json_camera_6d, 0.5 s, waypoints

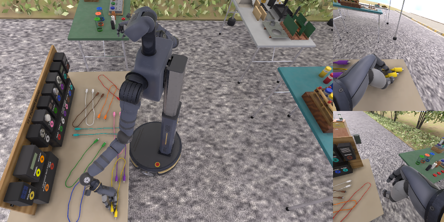R -349 -572 1509, -36 82 44, -81 -51 28, 13, tips 15 27 124, 16 67 126, 6 43 74, -10 40 66, -22 39 60. L -312 549 1131, 13 97 20, -97 16 -18, 3, tips 16 -33 124, 16 -58 125, 6 -44 66, -10 -41 58, -21 -40 53. Base. Camera 2057, 6 -56 -82
{"right": {"position": [-0.349, -0.572, 1.509], "rotation": [-0.457, 0.259, -0.851, -0.815, -0.506, 0.283], "gripper": 0.013, "thumb": [0.015, 0.027, 0.124], "index": [0.016, 0.067, 0.126], "middle": [0.006, 0.043, 0.074], "ring": [-0.010, 0.040, 0.066], "little": [-0.022, 0.039, 0.060]}, "left": {"position": [-0.312, 0.549, 1.131], "rotation": [0.209, 0.175, -0.962, -0.970, 0.165, -0.181], "gripper": 0.003, "thumb": [0.016, -0.033, 0.124], "index": [0.016, -0.058, 0.125], "middle": [0.006, -0.044, 0.066], "ring": [-0.010, -0.041, 0.058], "little": [-0.021, -0.040, 0.053]}, "base": [0.000, 0.000, 0.000]}

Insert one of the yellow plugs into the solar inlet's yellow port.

{"right": {"position": [-0.349, -0.572, 1.509], "rotation": [-0.456, 0.258, -0.851, -0.815, -0.506, 0.283], "gripper": 0.013, "thumb": [0.015, 0.027, 0.124], "index": [0.016, 0.067, 0.125], "middle": [0.006, 0.043, 0.074], "ring": [-0.010, 0.040, 0.066], "little": [-0.021, 0.039, 0.060]}, "left": {"position": [-0.324, 0.494, 1.057], "rotation": [0.104, 0.189, -0.977, -0.994, 0.038, -0.099], "gripper": 0.000, "thumb": [0.016, -0.043, 0.122], "index": [0.018, -0.048, 0.122], "middle": [0.006, -0.045, 0.063], "ring": [-0.011, -0.043, 0.056], "little": [-0.021, -0.041, 0.051]}, "base": [0.000, 0.000, 0.000]}
